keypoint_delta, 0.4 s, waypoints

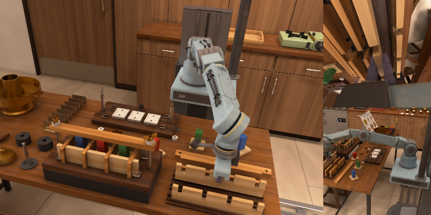R 209 607 626, 0 100 0, -24 0 -97, 11. Base. Camera 704, 3 51 86, 100 -5 0

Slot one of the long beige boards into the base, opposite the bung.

R462462548498501489503501510 B500500500
